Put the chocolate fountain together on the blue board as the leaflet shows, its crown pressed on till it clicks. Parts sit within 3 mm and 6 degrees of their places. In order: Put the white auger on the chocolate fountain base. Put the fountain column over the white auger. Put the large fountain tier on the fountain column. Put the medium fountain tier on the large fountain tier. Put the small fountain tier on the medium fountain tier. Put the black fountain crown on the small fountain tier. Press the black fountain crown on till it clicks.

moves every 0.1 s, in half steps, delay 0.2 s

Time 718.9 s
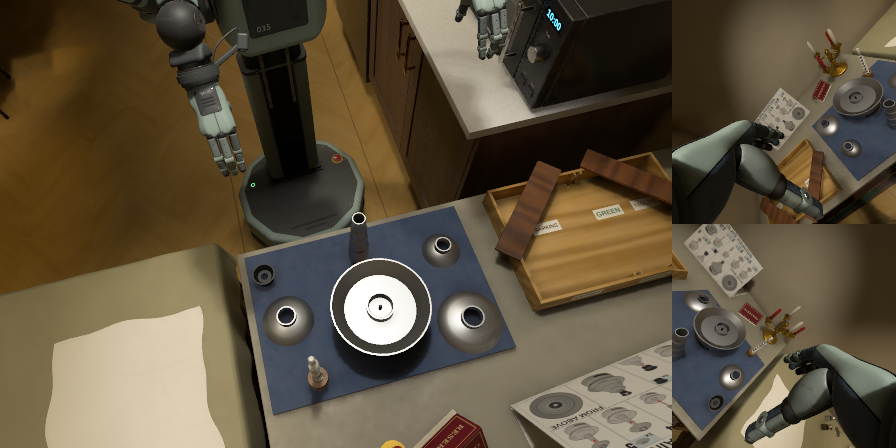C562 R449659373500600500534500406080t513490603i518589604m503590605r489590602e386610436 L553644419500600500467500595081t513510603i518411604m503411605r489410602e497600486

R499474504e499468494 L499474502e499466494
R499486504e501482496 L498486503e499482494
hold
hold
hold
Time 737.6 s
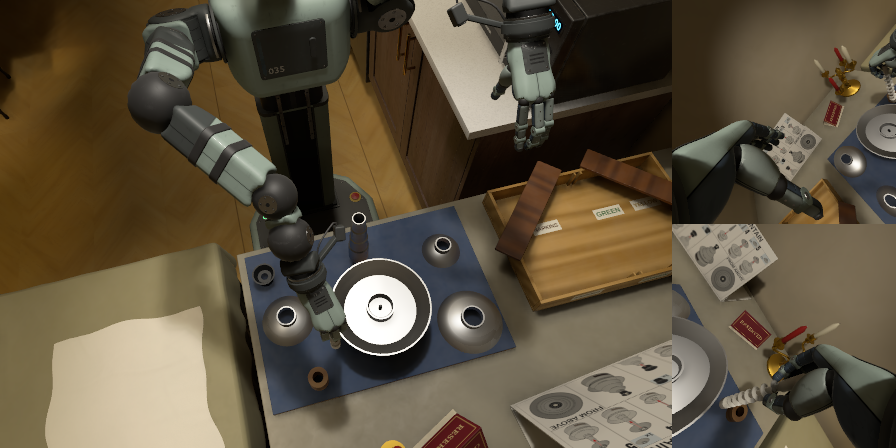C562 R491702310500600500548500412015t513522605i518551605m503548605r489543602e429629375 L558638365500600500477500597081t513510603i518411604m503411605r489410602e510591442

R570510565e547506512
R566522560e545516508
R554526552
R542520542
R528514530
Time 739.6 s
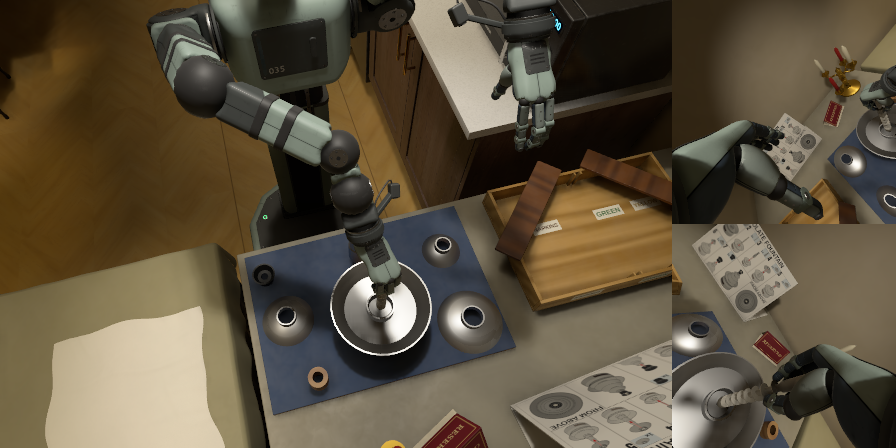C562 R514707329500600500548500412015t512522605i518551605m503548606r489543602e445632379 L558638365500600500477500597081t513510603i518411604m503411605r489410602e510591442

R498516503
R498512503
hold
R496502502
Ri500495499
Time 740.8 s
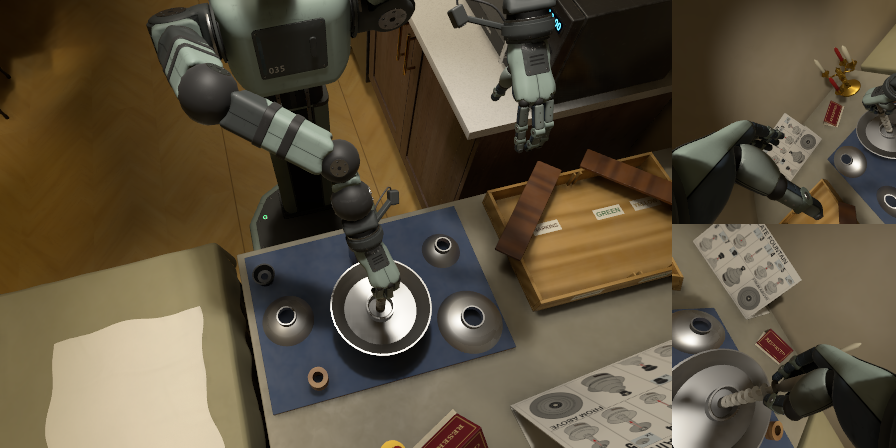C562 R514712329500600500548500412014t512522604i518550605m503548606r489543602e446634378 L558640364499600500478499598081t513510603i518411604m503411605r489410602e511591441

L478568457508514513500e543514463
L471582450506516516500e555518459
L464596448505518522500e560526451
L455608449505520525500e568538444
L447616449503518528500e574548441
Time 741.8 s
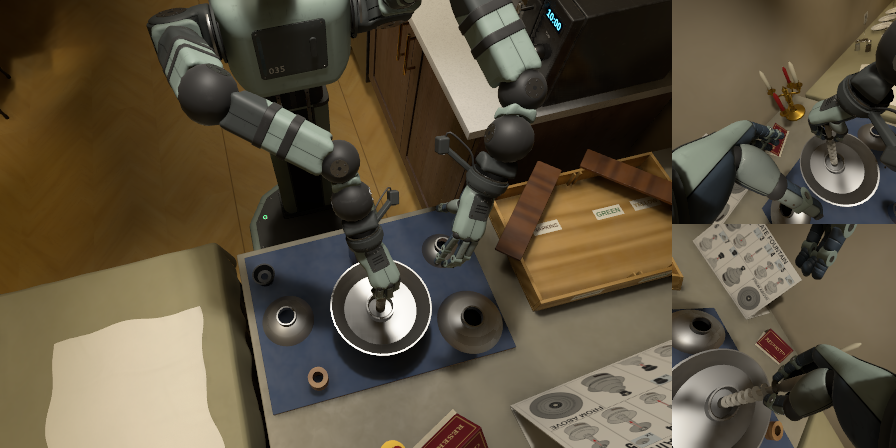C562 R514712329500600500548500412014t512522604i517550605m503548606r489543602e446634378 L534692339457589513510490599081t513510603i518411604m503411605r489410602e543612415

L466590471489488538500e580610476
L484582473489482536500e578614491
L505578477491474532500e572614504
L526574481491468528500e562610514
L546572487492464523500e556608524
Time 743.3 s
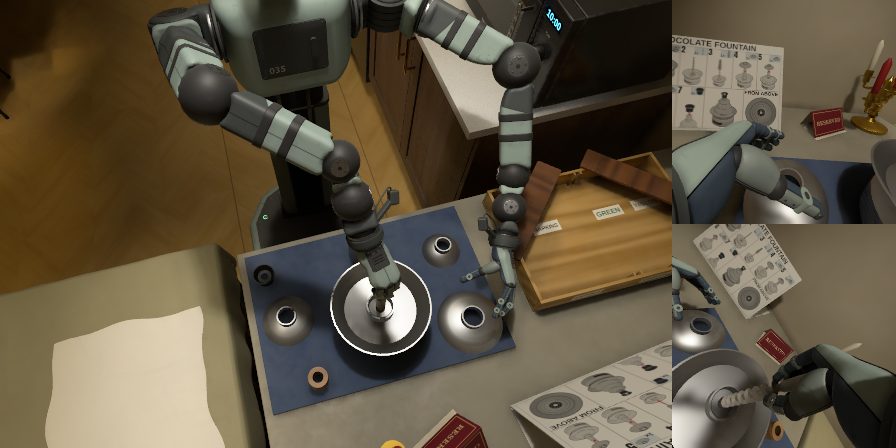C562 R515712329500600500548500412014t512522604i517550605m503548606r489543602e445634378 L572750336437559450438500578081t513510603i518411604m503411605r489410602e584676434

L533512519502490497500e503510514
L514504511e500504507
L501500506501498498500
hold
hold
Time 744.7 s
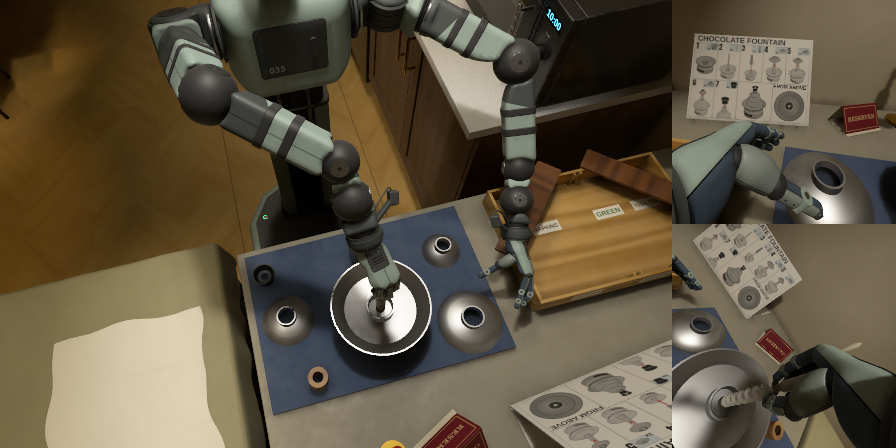C562 R514712329500600500548500412017t512520605i518552605m503549606r489544602e445634378 L581753340443562446431500572081t513510603i518411604m503411605r489410602e585678438

Rt500495500i500507500m500507500r500507500
Rt500492500i500510500m500513500r500509500
Rt501491500i500511500m500513500r500517500
Rt501495500i500507500
Rt500499500r500510500
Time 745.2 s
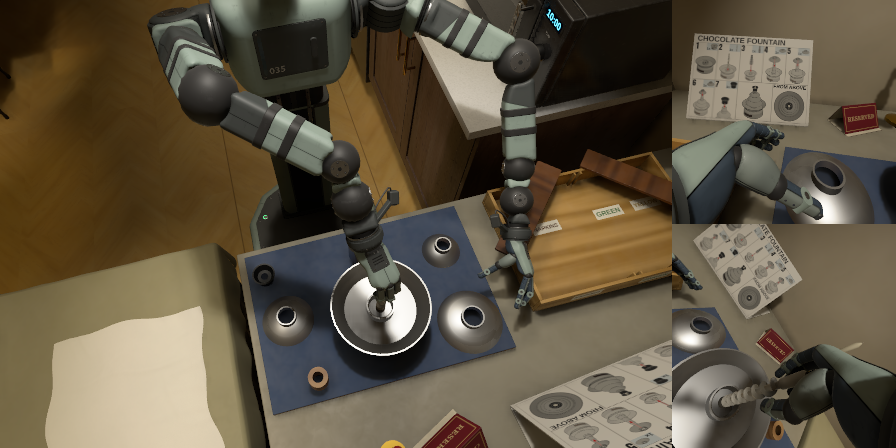C562 R514713329500600500548500412036t512513605i518562605m503562606r489556602e445634378 L581753340443562446431500572081t513510603i518411604m503411605r489410602e585678438

Rt500502500
hold
hold
R497480501
R497458501
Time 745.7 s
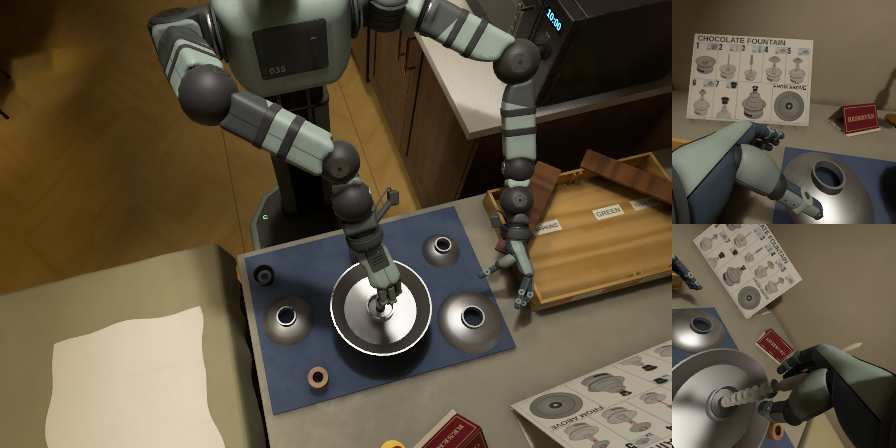C562 R514712329500600500548500412040t513513605i518565605m503565606r489566602e445634378 L581753340443562446431500572081t513510603i518411604m503411605r489410602e585678438

R496432502
R497416505
R492418523
R486434551
R481468576
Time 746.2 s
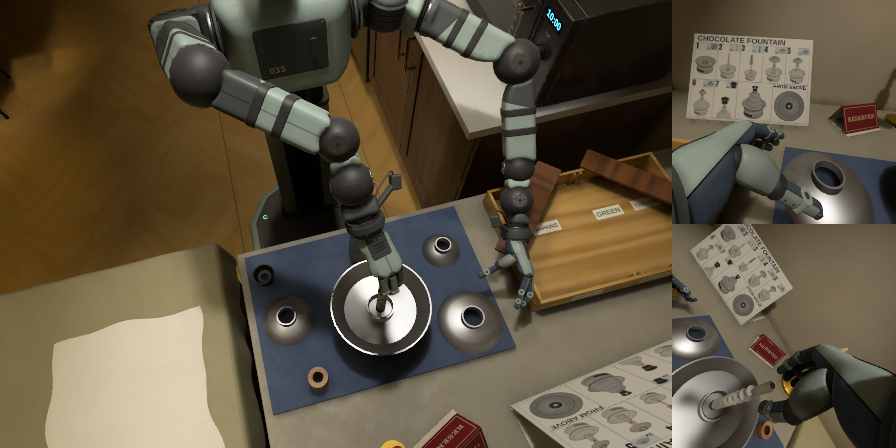C562 R514695331500600500548500412039t513513605i518565605m503566606r489566602e443624382 L581753340443562446431500572081t513510603i518411604m503411605r489410602e585678438

R478504593e477478506
R477532597e486492500
R476546592e498500499
R479558587e511508498
R481566581
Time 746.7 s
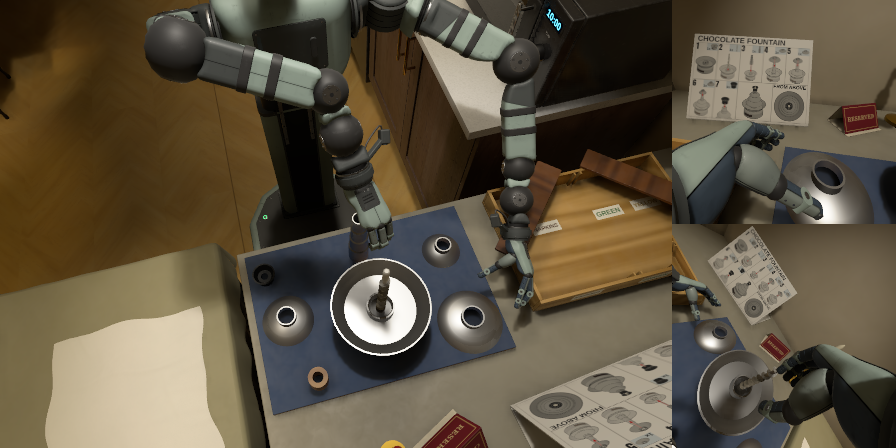C562 R510696352500600499548499412039t513513605i518565605m503566606r489566602e438618384 L581753340443562445431500572081t513510603i518411604m503411605r489410602e585678438

R482566572
R483564558
R488550545
R490534530
R494518517
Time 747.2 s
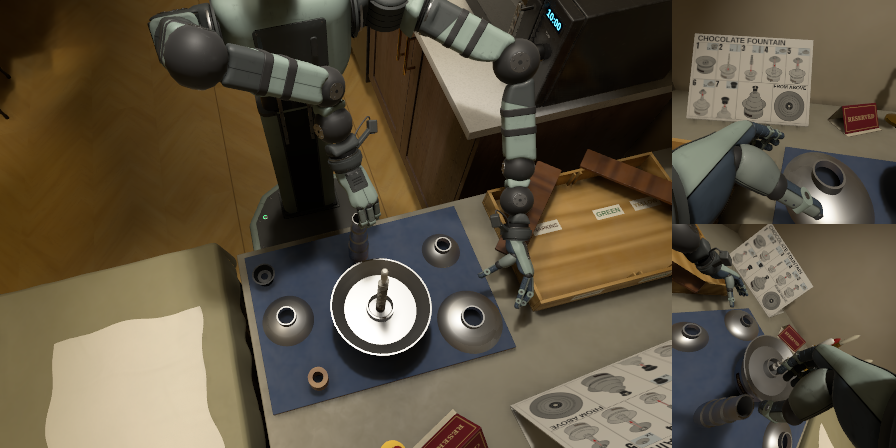C562 R506714371500600500548500412039t513513605i518565605m503566606r489566602e445622384 L581753340443562446431500572081t513510603i518411604m503411605r489410602e585678438

R496508509
hold
hold
hold
hold
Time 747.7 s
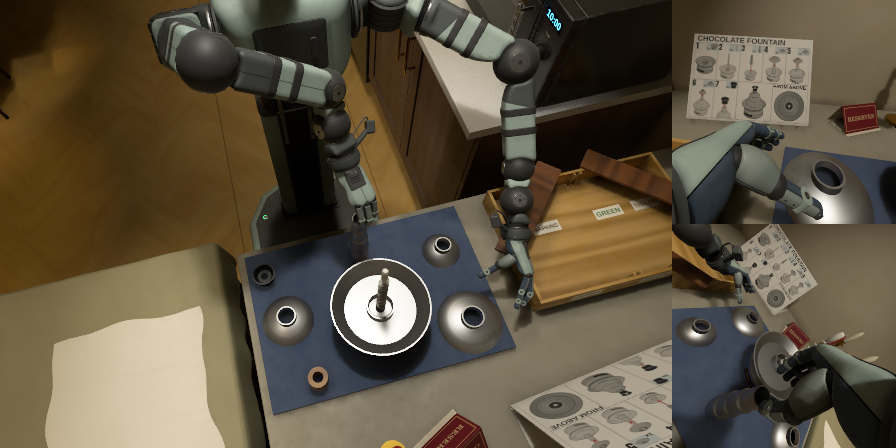C562 R506717374500600500548500412039t513513605i518565605m503566606r489566602e447624384 L581753340443562446431500572081t513510603i518411604m503411605r489410602e585678438

hold
hold
hold
R494518501t500497500i500503500m500503500r500503500
R493538500t500494500i500506500m500506500r500506500
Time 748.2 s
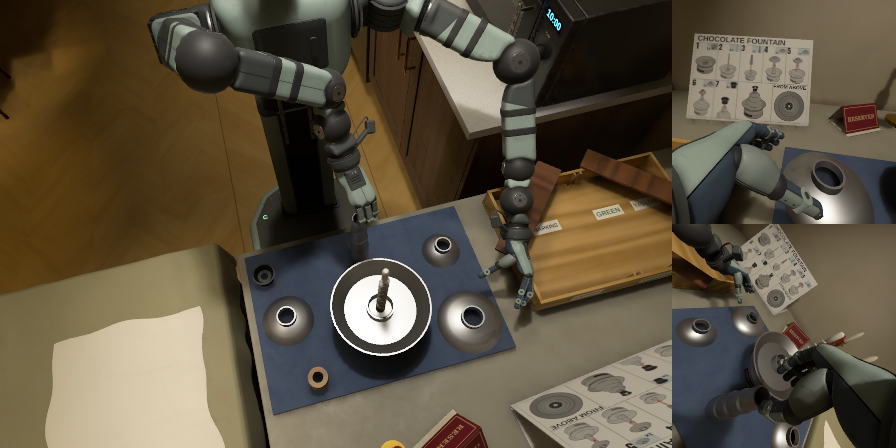C562 R506717374500600500548500412039t513513605i518565605m503566606r489566602e447624384 L581753340443562446431500572081t513510603i518411604m503411605r489410602e585678438

R494546501
R496546502
R496542502
R496532502e507530490
R496516502
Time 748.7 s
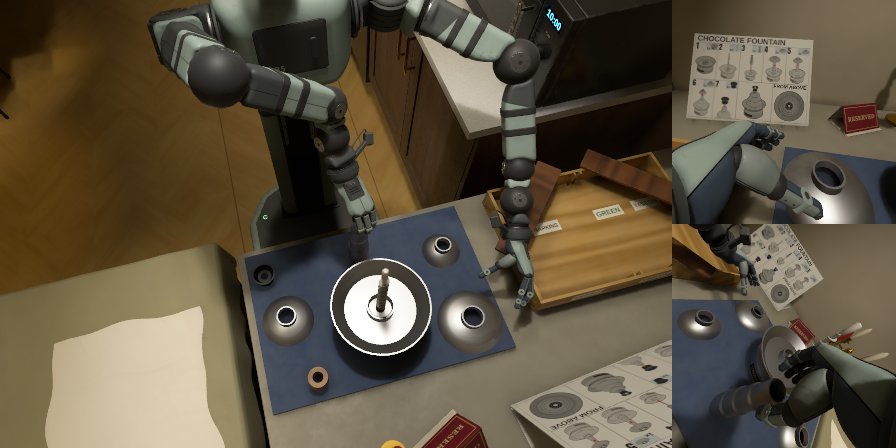C562 R505728373500600500548500412051t513507605i518571605m503571606r489571602e450631382 L581753340443562446431500572081t513510603i518411604m503411605r489410602e585678438

R497504501
hold
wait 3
Rt500503500i500498500m500498500r500498500
Rt500506500i500495500m500495500r500495500
Rm500495500
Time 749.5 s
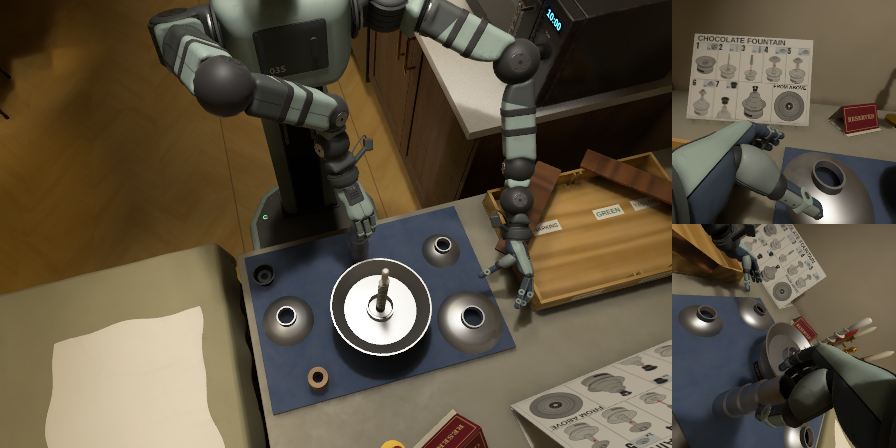C562 R505731373500600500548500412051t513507605i518571605m503571606r489571602e451634381 L581753340443562445431500572081t513510603i518411604m503411605r489410602e585678438

Rt500505500i500495500m500494500r500495500
Rt500504500i500495500m500494500r500495500
Rt500504500i500495500m500494500r500495500
Rt500504500i500495500m500494500r500495500
Rt500504500i500494500m500494500r500495500
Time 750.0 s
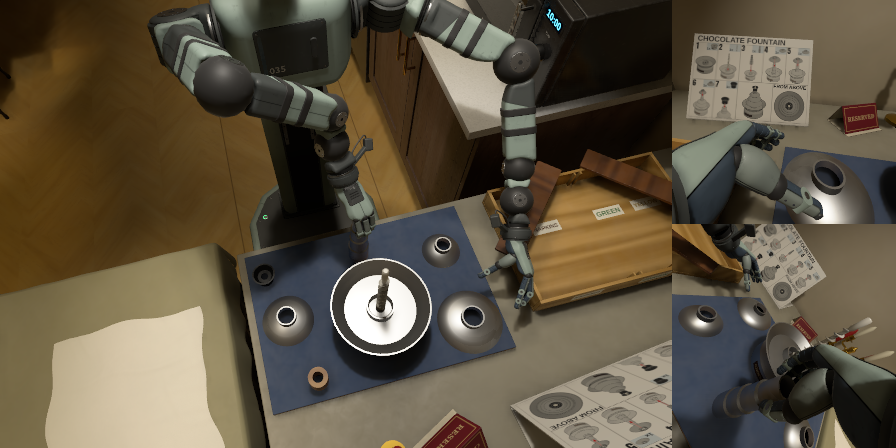C562 R505731373500600500548500412035t513515605i518563605m503563606r489564602e451634381 L581753340443562446431500572081t513510603i518411604m503411605r489410602e585678438

Rt500505500i500494500m500494500r500495500
Rt499500500i500494500m500499499r500494500
Ri500494500r500494500
Rt500506499i500497499m500496499r500493500
Rt501516497i500495498m501494499
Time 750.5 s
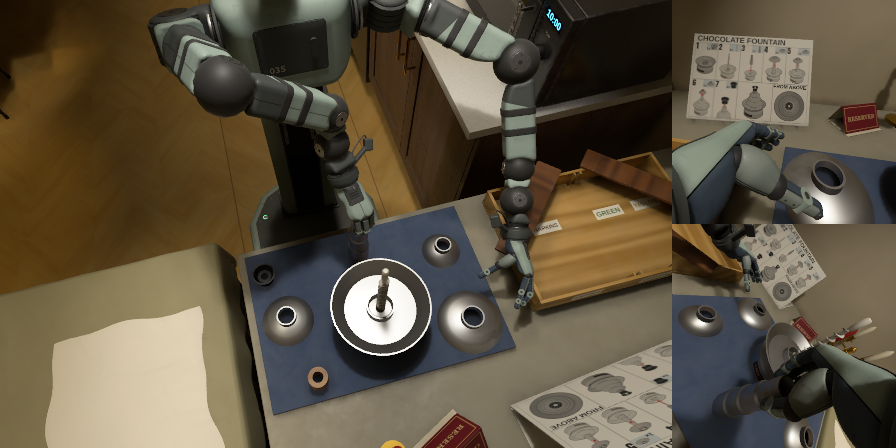C562 R505731373500600500548500412027t513517605i518556606m503558606r489556602e451633381 L581753340443562446431500572081t513510603i518411604m503411605r489410602e585678438

Rt502518496i500494498m501494499
R496494502m500493498
R496476502i499492498m500492497
R497454501
R499428497t500516496i499491497m501491497
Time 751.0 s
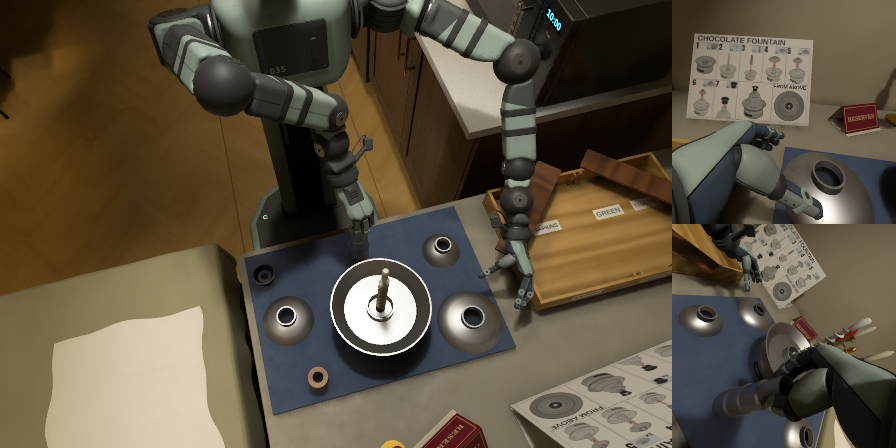C562 R505729373500600500548500412024t514520605i518555605m503558606r489550602e450632382 L581753340443562446431500572081t513510603i518411604m503411605r489410602e585678438

R497410493t500518495i499490497
R496400488t501521494i499489497m501490497
R499400480
R500400471e456460509
R499402466r501497499
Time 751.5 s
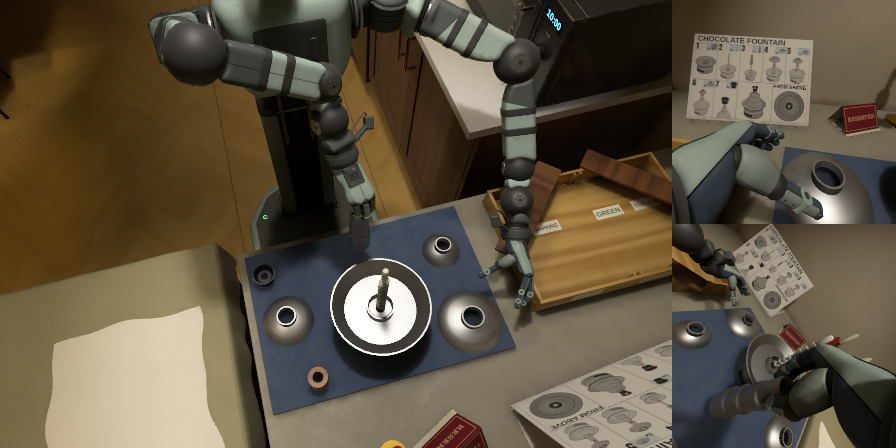C562 R505709371500600500548500412023t514520605i517554605m503558606r489550602e443620385 L581753340443562445431500572081t513510603i518411604m503411605r489410602e585678438

R497404460
R498406458
R500406457
R501406455
R499408454
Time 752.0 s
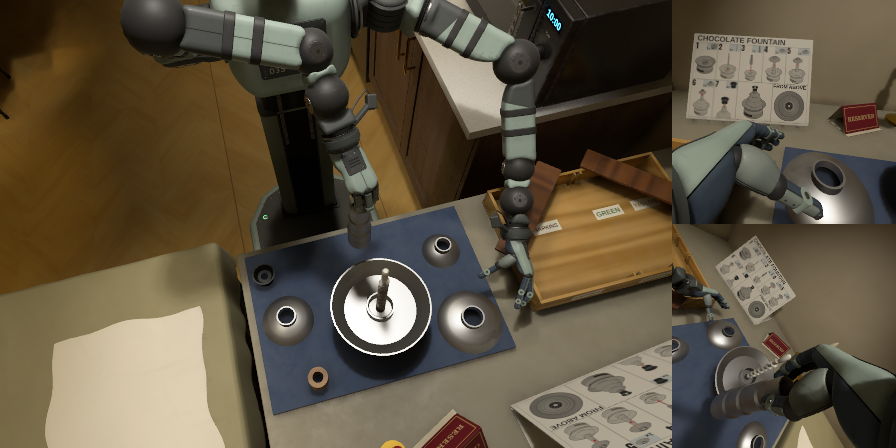C562 R505683360500600500548500412023t514520605i517554606m503557606r490549602e432610389 L581753340443562446431500572081t513510603i518411604m503411605r489410602e585678438

R498412451
R498416444t499521494m500490496r500499499
R500422438
R501440436
R500460441
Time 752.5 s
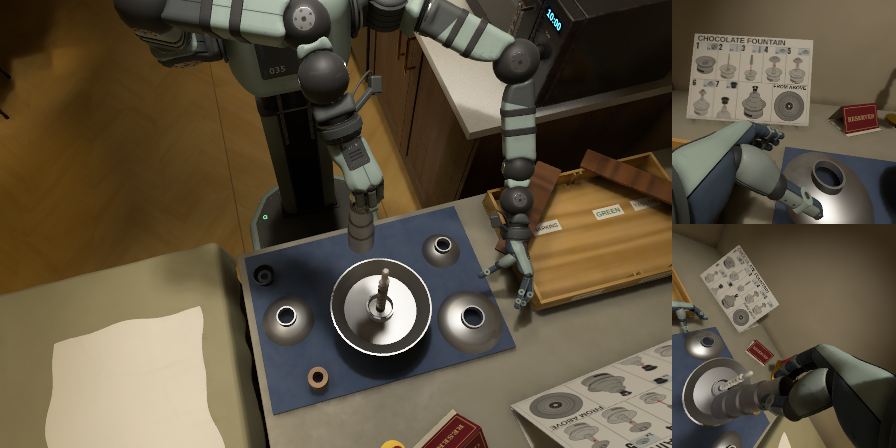C562 R505658344500600500548500412023t514520605i517554605m502557606r490549602e432605395 L581753340443562445431500572081t513510603i518411604m503411605r489410602e585678438

R497480453
R496492469
R496496483
R496496495
hold
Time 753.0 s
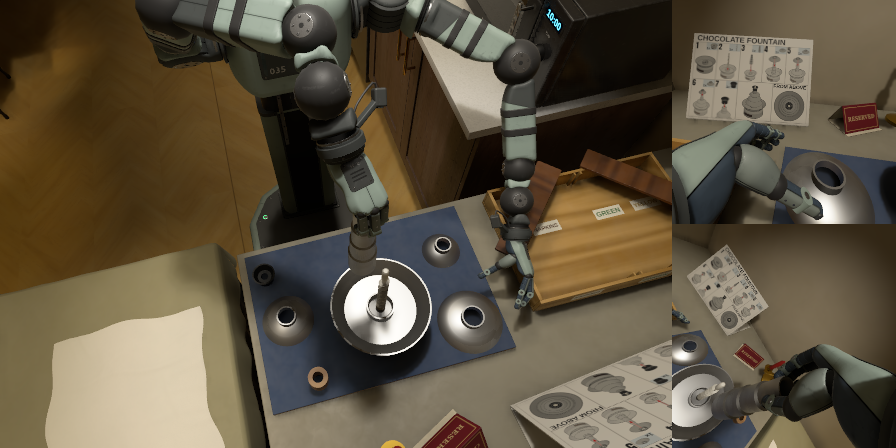C562 R506653332500600500548500412023t514520605i517554605m502557606r490549602e437607394 L581753340443562446431500572081t513510603i518411604m503411605r489410602e585678438

hold
hold
hold
hold
hold
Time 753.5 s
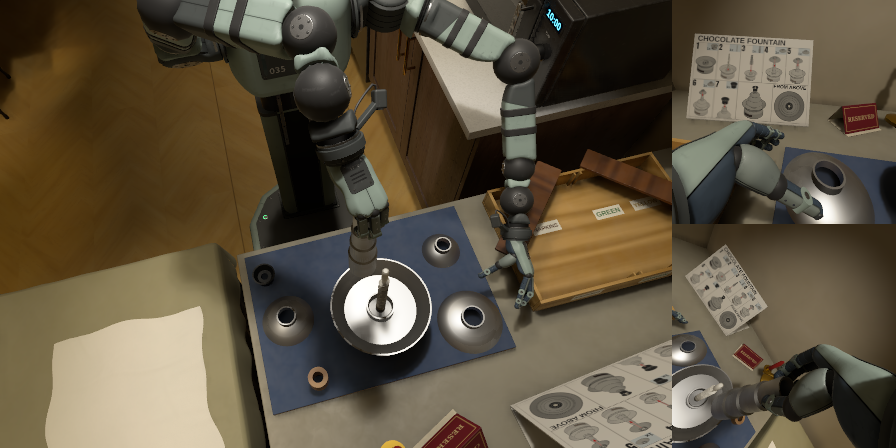C562 R506653332500600500548500412023t514520605i517554605m502557606r490549602e437607394 L581753340443562446431500572081t513510603i518411604m503411605r489410602e585678438

R493498503
hold
hold
R499498502
R519500500t498521494i500490497r500500501
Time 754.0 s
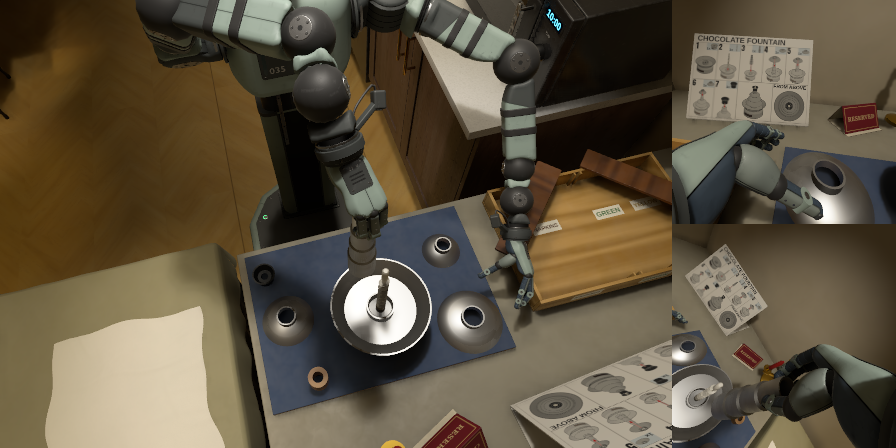C562 R505653332500600500548500412023t514520605i517554605m502557606r490549602e437607394 L581753340443562446431500572081t513510603i518411604m503411605r489410602e585678438

R542504498
R549516498499500502500
R540530500497500501500t500520494i500491497m502489495r500499499
R521542501
R499550502
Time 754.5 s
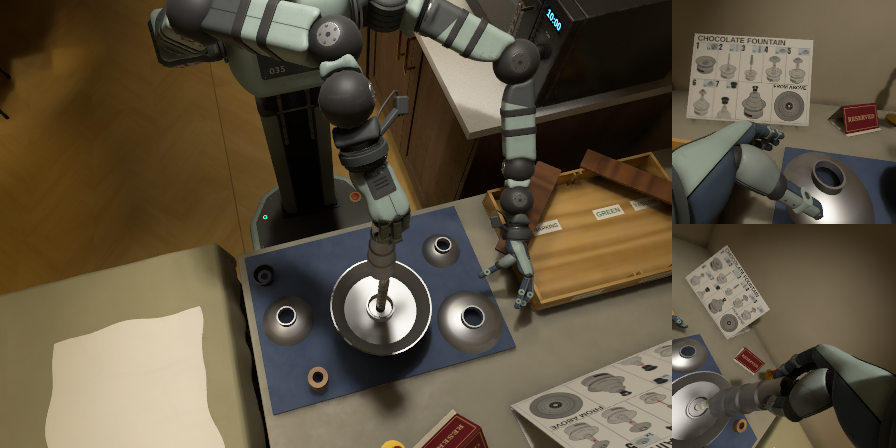C562 R516657331499600499548500412023t512520605i518554605m503557606r489550603e448612395 L581754340443562445431500572081t513510603i518411604m503411605r489410602e585678438

R490556501e491524470
R493560503
R497570505
R499578504
R498584503
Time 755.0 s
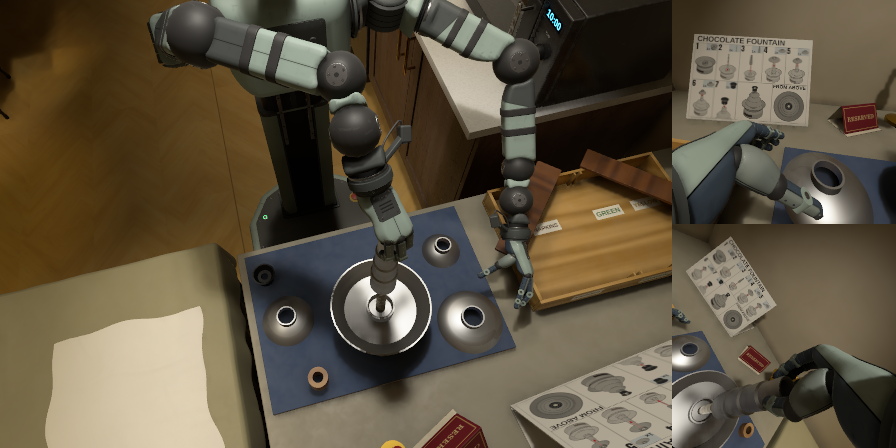C562 R516671331500600499548499412023t512519605i519553605m504557606r489550602e446616389 L581753340443562446431500572081t513510603i518411604m503411605r489410602e585678438

R495586504t502521494r500498500
R493584503
R493576503
R496554502
R498532503r501500500
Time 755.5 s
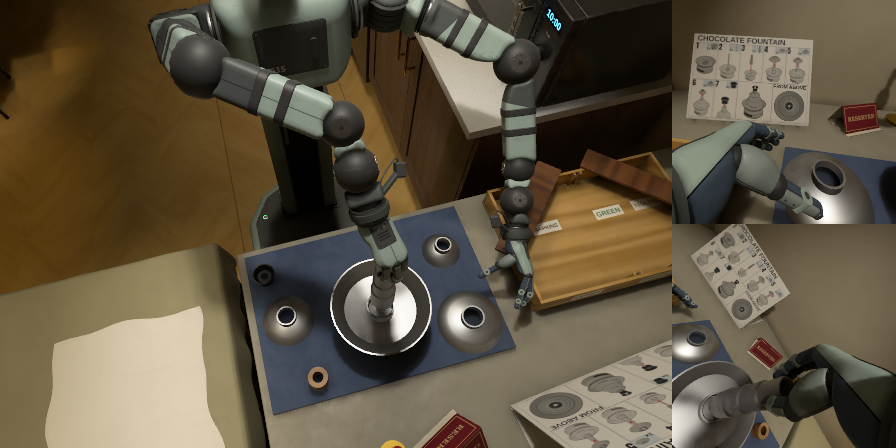C562 R516697331500600499548499412023t513519605i519553605m504557606r489549602e445626382 L581753340443562446431500572081t513510603i518411604m503411605r489410602e585678438

R498514503
R495506504
hold
hold
hold
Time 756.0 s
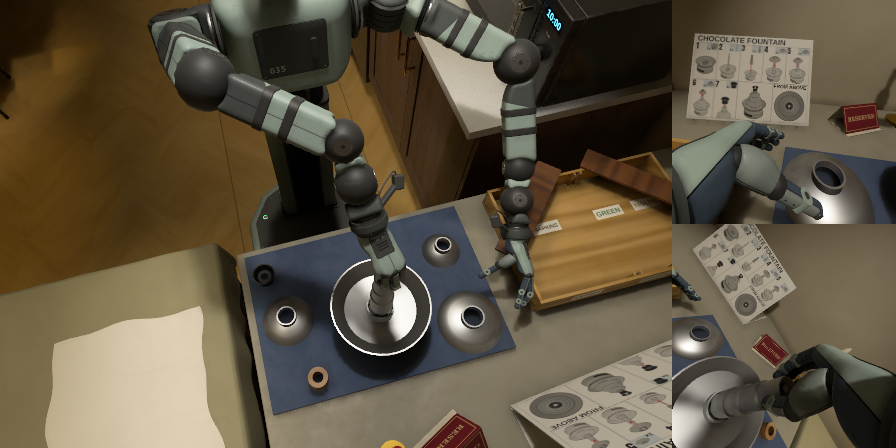C562 R516703331500600499548499412023t513519605i519553605m504557606r490550603e445629380 L581753340443562446431500572081t513510603i518411604m503411605r489410602e585678438

hold
hold
R499494502
hold
Rt502521493m500489495r500498499
hold
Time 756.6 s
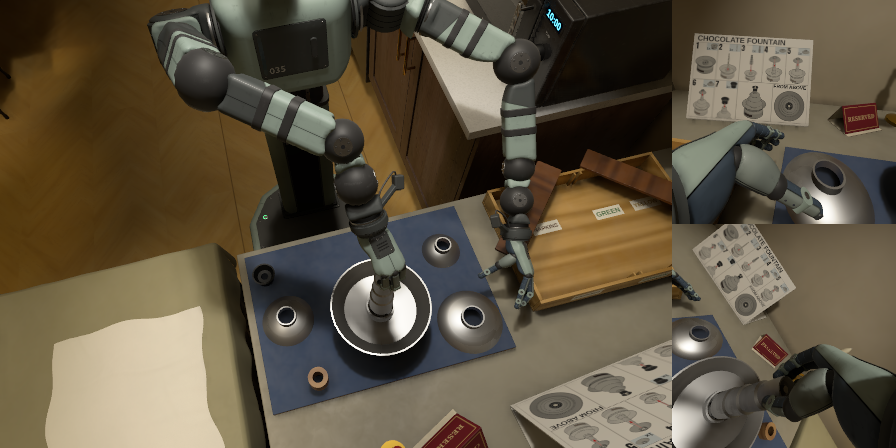C562 R516702331500600499548499412023t513519605i519553605m504557606r490550603e445629380 L581753340443562446431500572081t513510603i518411604m503411605r489410602e585678438

hold
Lm500501500
Li498500500m500513500r500507501
Li497500500m500540488r500532497
Li496500500m501546471r501553476
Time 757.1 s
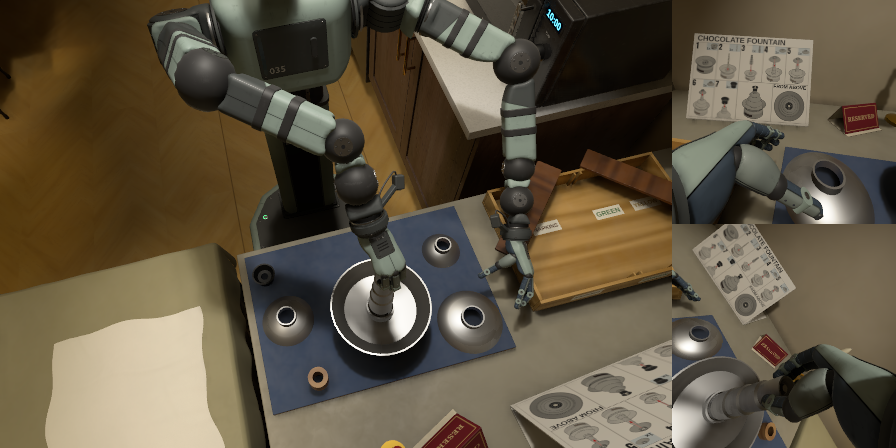C562 R516702331500600499548499412023t514520604i519554605m503557605r490549602e445629380 L581753340443562446431500572081t513510603i517411604m503414605r489412602e585678438

Li497500500m502534461r502545460
Lm502514470r501522459
Lm501504485
Lr501499492
Lr500499497
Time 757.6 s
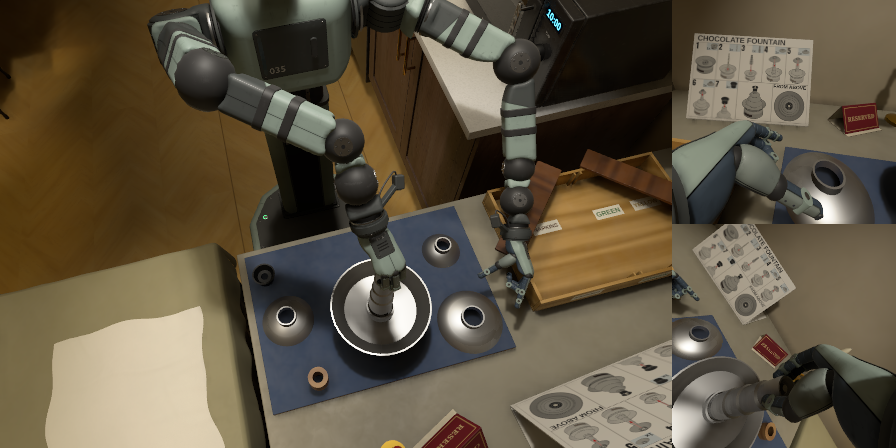C562 R516702331500600499548499412023t514520604i519554605m503557605r490549602e445629380 L581753340443562446431500572061t513511603i513411604m505463564r491467558e585678438

R498502503 L491504496t500497501i500503501
R499510502501500503500 L480514487t500495501i500504501r500500499
R499518502 L468524476
R499522502 L462532470t500496501i500505501
R496524502 L460534469t500497501
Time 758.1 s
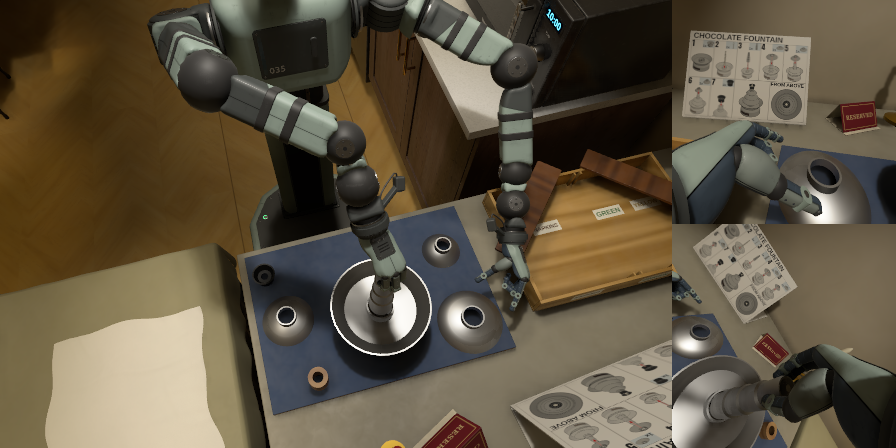C562 R516705331498600499548500412023t514520604i519554605m503557605r490549602e447630380 L577757337443562446431500572054t513506604i513415605m505463563r491466556e583681434

R496524502t500520494i498491497 L464530472t500485502i500515502m500500499r500500499
R495516504 L470524476t500499500i500501500r500501500
R497506505 L476520482t500500499i500499499
L483514489t500486500i500515500m500500499r500500499
Lt500503499i500498499m500500501r500499500
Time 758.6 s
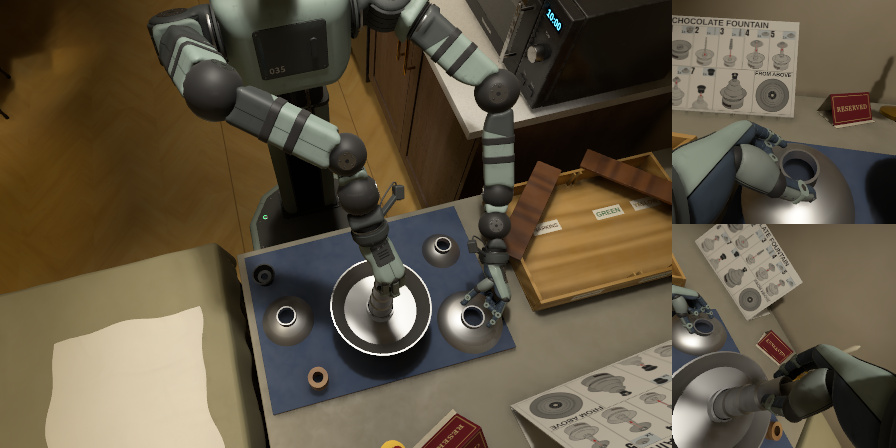C562 R516710331498600499548500412023t514520604i517554605m503557605r490549602e447633379 L569765330443561446431500572045t513500605i513422606m505463562r492467555e575689426

Lt500499500i500501500m500500501
L499496502t500508499i500490499r500500501
Lt500504499
hold
hold
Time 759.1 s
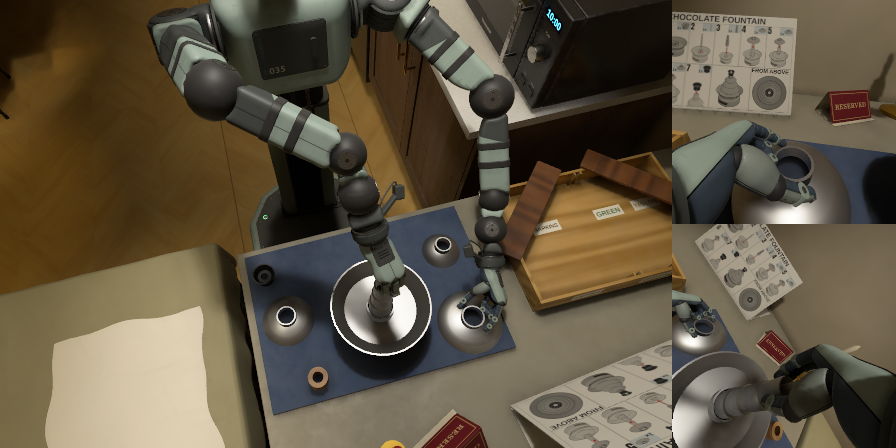C562 R516710331498600499548500412023t514520604i517554605m503557605r490549602e448633379 L568766329443561445431500572043t513499605i513423606m505463562r492466556e574690425

Rt499520494i500491497m501489495 L496494502
L495494504
hold
hold
hold
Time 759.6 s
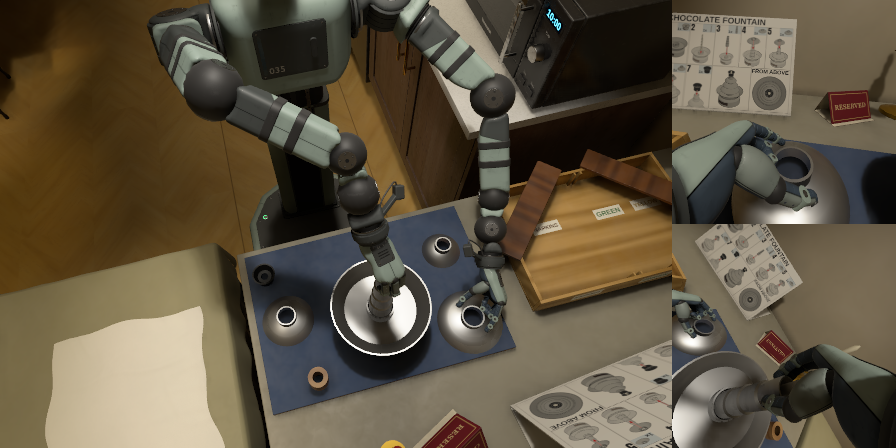C562 R516710331498600499548500412023t514519604i518553605m504557605r490549602e448633379 L567766329443562445431500572047t513501604i513420606m505463562r492466556e574689425

Rt499511498i499495499m500494498 Lt500497500i500502500
Rt500501500i500499500m500499500r500499500 Lt500495500i500504500
Rt501500500i500501500m500501500r500501500 Lt500495500
R496500502t500500499 Lt500495500i500504500
Ri500501500m500501500r500502500 Lt500496500i500504500
Rt500499500i500501500m500501500r500502500 Lt500496500
Rt500496500i500505500m500504500r500505500 Lt500496500i500504500
Rt500494500i500511499m500509499r500512500 Li500504500
